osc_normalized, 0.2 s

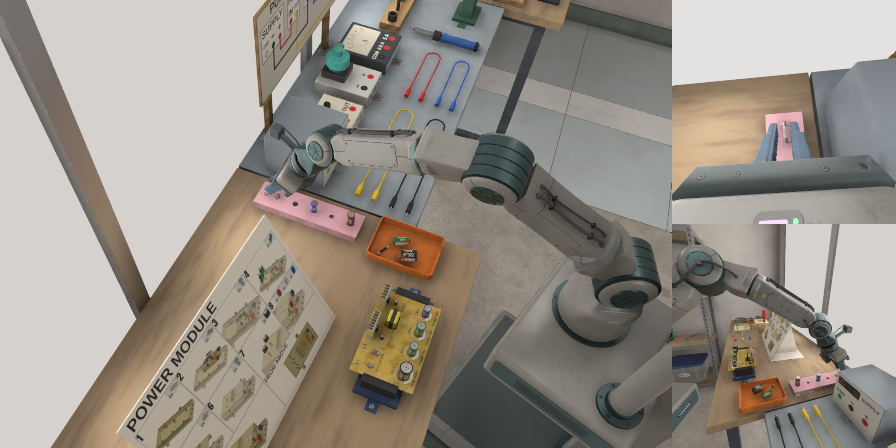R 751 245 62, 53 18 -83, 32 -95 -1, 17. Camera 115 844 1140, 35 -46 -82, -76 -65 5

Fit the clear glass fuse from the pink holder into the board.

[0.021, 0.005, -0.083, 0.000, 0.000, 0.000, 0.70]
